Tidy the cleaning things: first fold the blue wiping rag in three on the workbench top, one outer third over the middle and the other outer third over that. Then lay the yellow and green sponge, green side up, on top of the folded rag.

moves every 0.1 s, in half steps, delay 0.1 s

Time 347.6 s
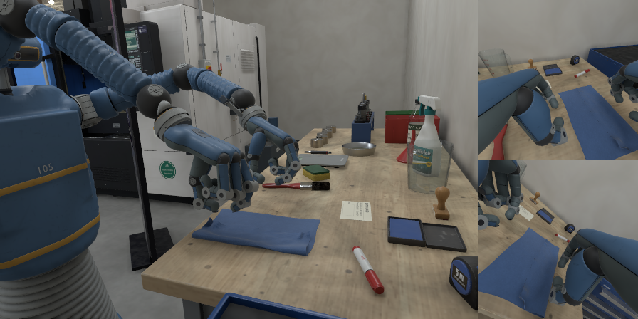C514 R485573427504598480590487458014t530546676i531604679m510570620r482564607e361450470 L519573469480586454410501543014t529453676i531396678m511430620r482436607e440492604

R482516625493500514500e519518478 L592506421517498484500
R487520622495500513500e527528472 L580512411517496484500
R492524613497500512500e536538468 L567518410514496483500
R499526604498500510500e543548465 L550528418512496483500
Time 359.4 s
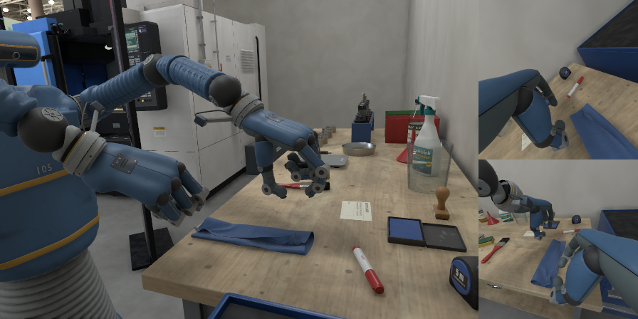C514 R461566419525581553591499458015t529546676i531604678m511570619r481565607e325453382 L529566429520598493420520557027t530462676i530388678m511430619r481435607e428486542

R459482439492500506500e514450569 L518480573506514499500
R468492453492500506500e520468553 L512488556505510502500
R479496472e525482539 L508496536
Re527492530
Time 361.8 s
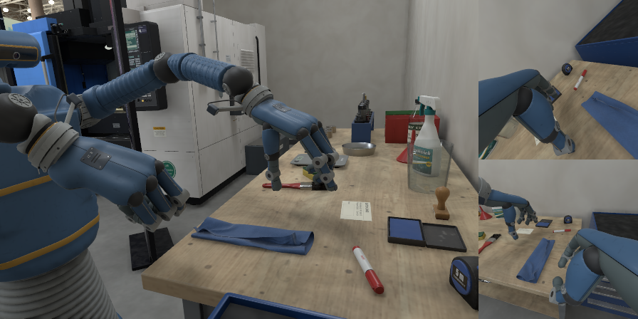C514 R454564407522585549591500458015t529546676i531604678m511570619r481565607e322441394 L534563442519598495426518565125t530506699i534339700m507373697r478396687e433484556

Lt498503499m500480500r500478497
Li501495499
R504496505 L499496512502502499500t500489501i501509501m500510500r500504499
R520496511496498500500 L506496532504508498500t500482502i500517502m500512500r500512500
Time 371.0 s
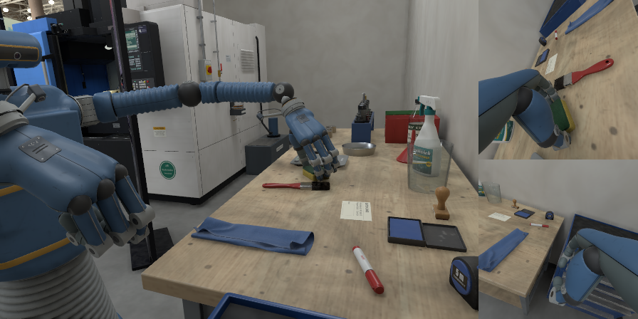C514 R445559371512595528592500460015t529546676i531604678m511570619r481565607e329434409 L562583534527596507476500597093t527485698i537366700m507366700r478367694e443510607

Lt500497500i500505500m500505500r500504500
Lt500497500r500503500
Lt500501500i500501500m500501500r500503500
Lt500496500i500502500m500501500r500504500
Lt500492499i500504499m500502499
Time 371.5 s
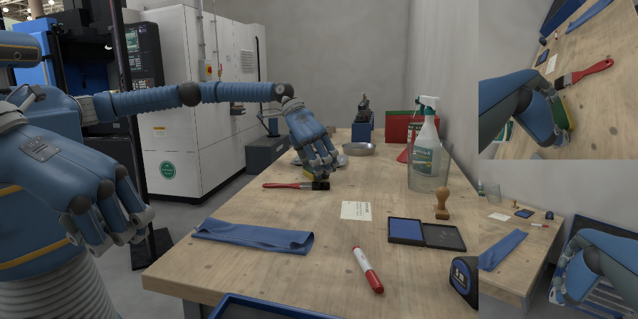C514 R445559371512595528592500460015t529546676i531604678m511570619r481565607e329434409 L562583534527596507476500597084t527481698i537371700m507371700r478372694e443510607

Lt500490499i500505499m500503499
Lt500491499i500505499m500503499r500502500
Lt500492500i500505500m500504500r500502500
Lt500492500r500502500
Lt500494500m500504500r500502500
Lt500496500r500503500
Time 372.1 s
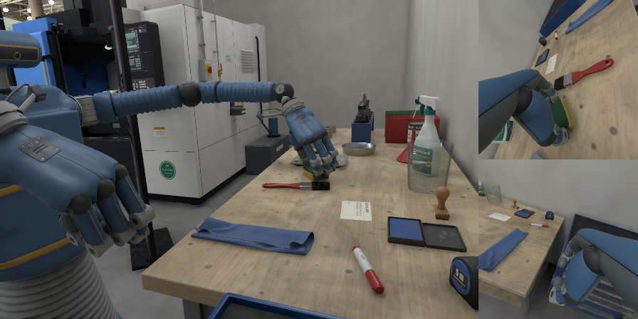C514 R445559371512595528592500460015t529546676i531604678m511570619r481565607e329435409 L562583534527596507476500597075t526475698i537375700m507374699r478378694e443510607

Lt500497500
Lt500498500i500502500
L493482494t500498500
L490460487t500498500
L479436468500498500500t500498500i500502500
L464420444500494500500e500466476
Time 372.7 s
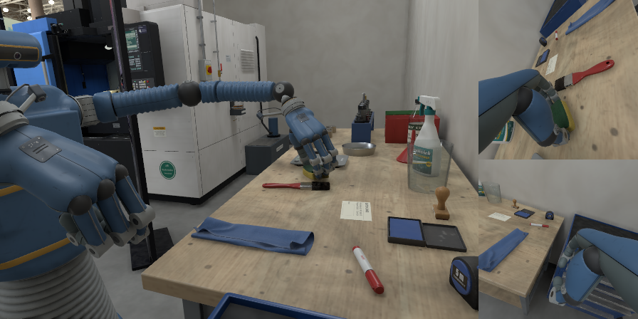C514 R445560371512595528592500460015t529546676i531604678m511570619r481565607e329435409 L561582533527596507475500597076t526477698i537374700m507375699r478380694e443509607

L449426418500488500500e498460477
L441440399502480499500t500498500e496452471
L437456390500474500500i500501500m500501500e497446460
L434468385500470500500e495446450
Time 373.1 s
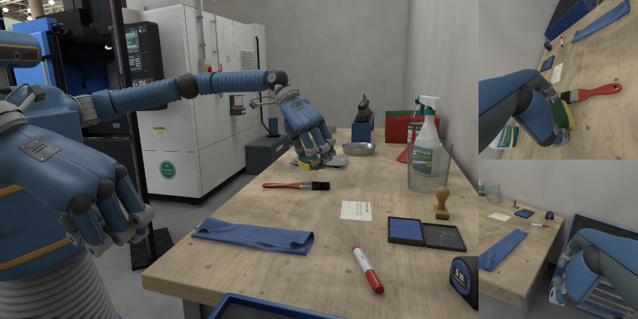C514 R445559371512595528592500460015t529546676i531604678m511570619r481565607e329434409 L555570522526596509469500595077t526478698i537374700m507375699r478380694e441500607

R497498499 L434476383500468500500
L431486382499468498500
L431490382497468499500
L431494382497468499500e489456399
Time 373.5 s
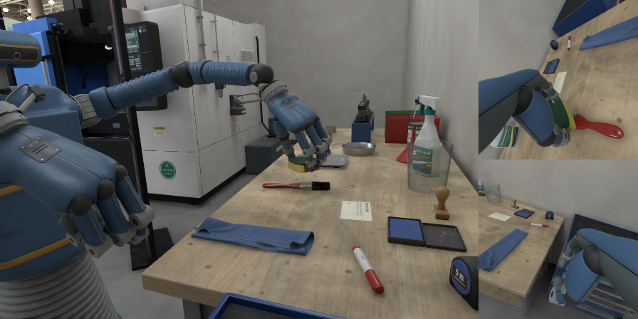C514 R445560371512595528592500460015t529546676i531604678m511570619r481565607e329435409 L545566502524596514451499587078t526479698i537374700m507375700r478380694e439488600

L434494383498468501500e487466385
L434496383500466500500e485474375
L434496383500466500500e481480366
L434496383499468498500e475486364
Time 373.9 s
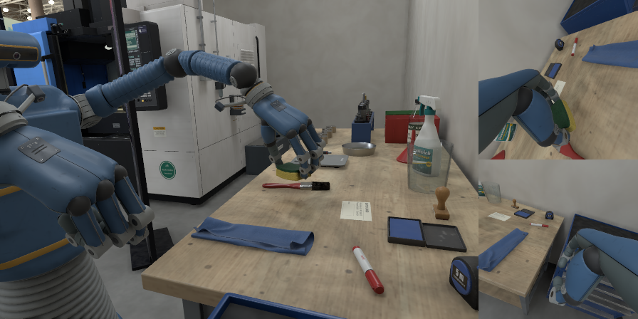C514 R445560370512595528592500460015t529546676i531604678m511570619r481565607e329435409 L534566483520596518434500575078t526479698i537374700m507375700r478380694e436478583

L434496383499470498500e471498359
L433498386499472498500e470510357
L434498385499474498500e467522359
L435502387499476498500e463532361
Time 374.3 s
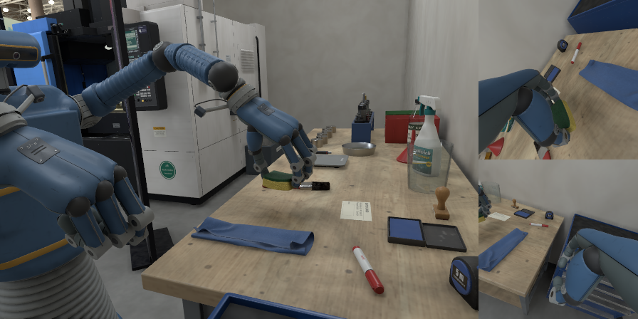C514 R445560370512595528592500460015t529546676i531604678m511570619r481565607e329435409 L523566463517596522421500561078t526479698i537374700m507375700r478380694e431474562

R500496504 L435506387499478498500e460544360
L433512387499478498500e456556360
L434518389499482498500e455570362
L435528391499484498500
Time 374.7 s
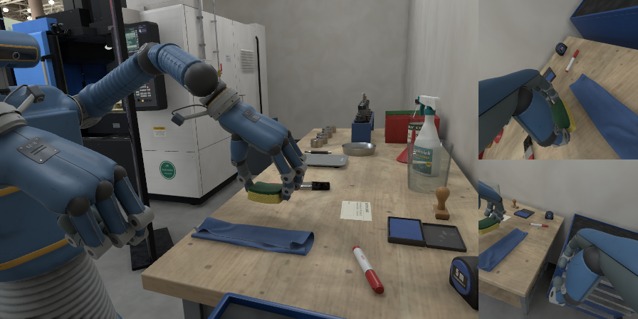C514 R445560370513595528592500460015t529546676i531604678m511570619r481565607e329434409 L512567443513596524413499549078t526479698i537374700m507375700r478380694e424478540

L445542408499490498500
L459554433
L474556461
L485548482
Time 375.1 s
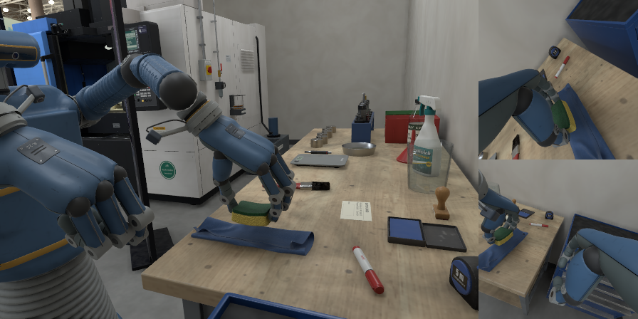C514 R445560370513595528592500460015t529546676i531604678m511570619r481565607e329434409 L502574426511596526409499541079t526479698i537374700m507375700r478380694e416488521

L491532495
hold
hold
L497496503
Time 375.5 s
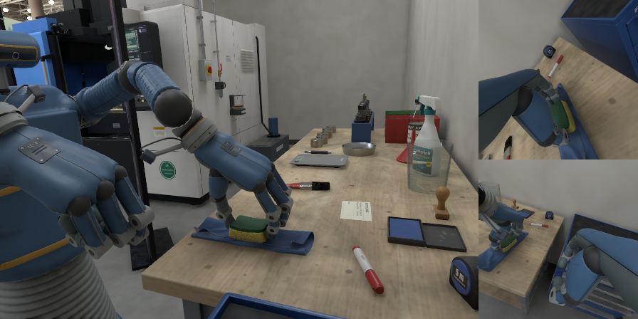C514 R445560370512595528592500460015t529546676i531604678m511570619r481565607e329434410 L501581423512596526409500542079t526479698i537374700m507375700r478380694e415491518

hold
hold
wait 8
Lt500501500i500498500m500498500r500496501
Lt500513501i500485501m500485501r499481502
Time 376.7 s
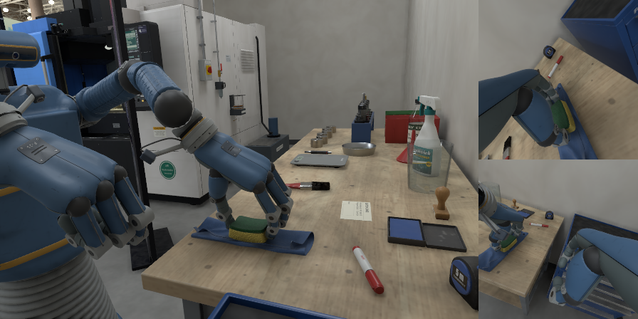C514 R445560370512595528592500460015t529546676i531604678m511570619r481565607e329434409 L501581423512596525409500542079t526479698i537374700m507375700r478380694e415491519

Lt500525500i500474500m500473500r500473502
Lt501525499m500473500r500476500
Li500484499m500482499r500479498
hold
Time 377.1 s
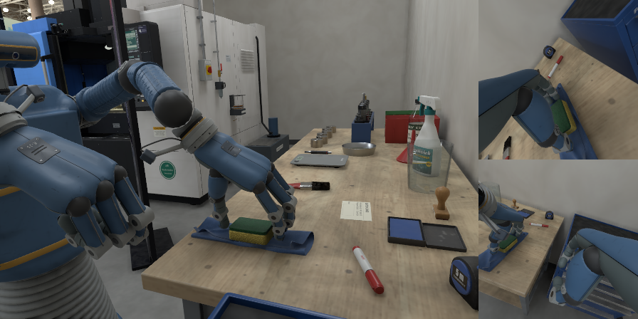C514 R445560370512595528592500460015t529546676i531604678m511570619r481565607e329434409 L501581423512596525409500542126t526501699i537350700m507349700r478354696e415491519

Lt500502500
Li500499500
hold
hold
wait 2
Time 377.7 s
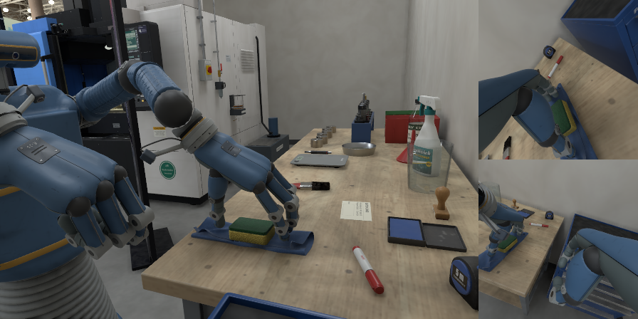C514 R445560370512595528592500460015t529546676i531604678m511570619r481565607e329434409 L501581423512596525409500542140t526508698i537342700m507342700r478342694e415491519

L497488503
L497472503
L497446503
L496416506
L491398513e494484496
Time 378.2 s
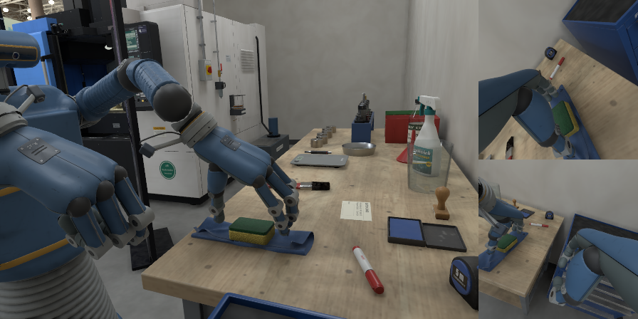C514 R445560370512595529592500460015t529546676i531604678m511570619r481565607e329434409 L501576422512596525409500542140t526508698i537342700m507342700r478342694e414490519

L480392524
L466400537
L451412551
L440426560
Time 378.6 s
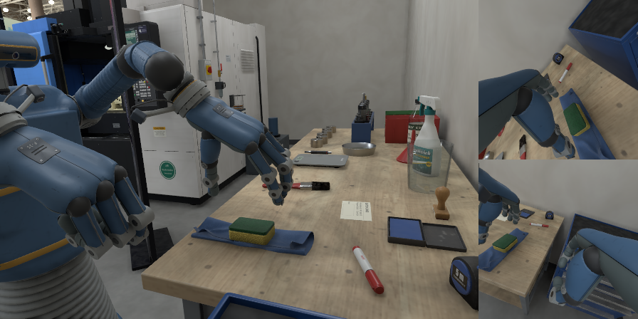C514 R445560370512595529592500460015t529546676i531604678m511570619r481565607e329434409 L497559426513596525409501542140t526508698i537342700m507342700r478342694e414479524

L430436569e498426563
L430450569e499440560
L435460565e499454551
L446472555
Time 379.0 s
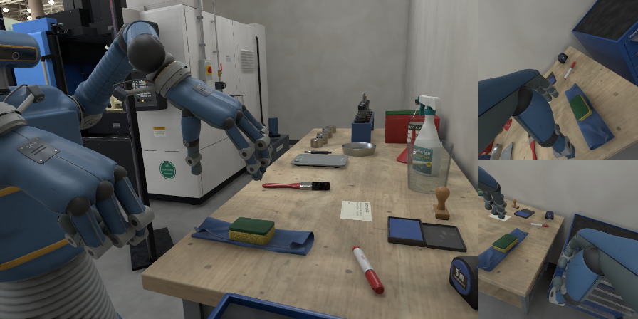C514 R445560370512595529592500460015t529546676i531604678m511570619r481565607e329435409 L486549436514596524410503543140t526508698i537342700m507342700r478342694e412461537

L457482546
L471488533
L482494519
hold
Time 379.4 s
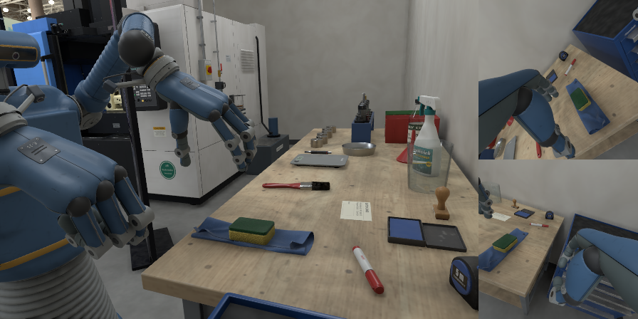C514 R445560370512595529592500460015t529546676i531604678m511570619r481565607e329435409 L480546443513596524409502542140t526508698i537342700m507342700r478342694e410453546

hold
hold
hold
hold
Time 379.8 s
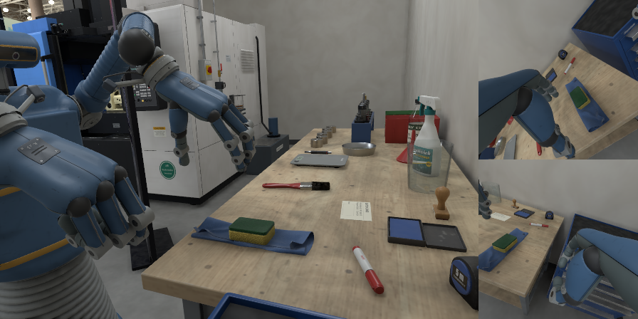C514 R445560370512595529592500460015t529546676i531604678m511570619r481565607e329435409 L479546444512596525409500542140t526508698i537342700m507342700r478342694e410453546

L498498505
L499500507
hold
L501498506
hold
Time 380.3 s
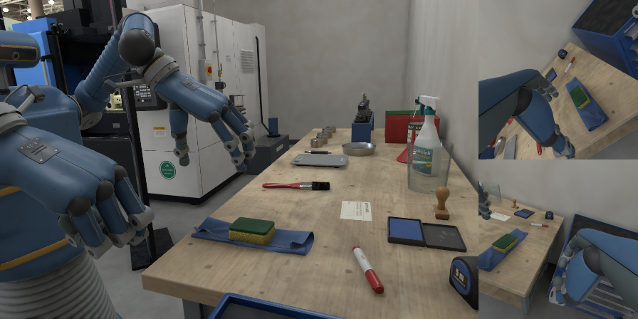C514 R445560370512595528592500460015t529546676i531604678m511570619r481565607e329435409 L479546444512596525409500542140t526508698i537342700m507342700r478342694e410453546

hold
hold
hold
hold
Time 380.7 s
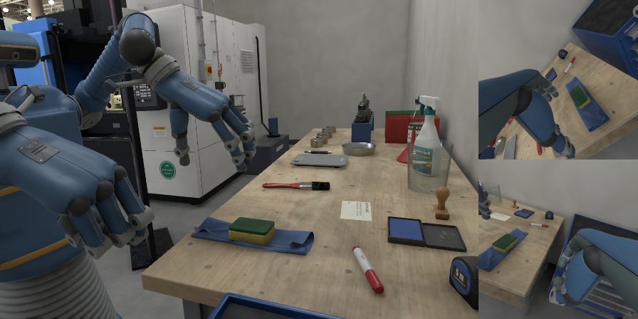C514 R445560370512595528592500460015t529546676i531604678m511570619r481565607e329435409 L479546444512596525409500542140t526508698i537342700m507342700r478342694e411453546

hold
hold
hold
hold
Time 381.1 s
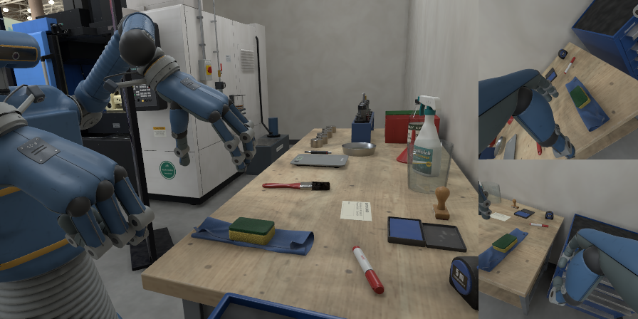C514 R445560370512595528592500460015t529546676i531604678m511570619r481565607e329435409 L479546444512596525409500542140t526508698i537342700m507342700r478342694e411453546

done
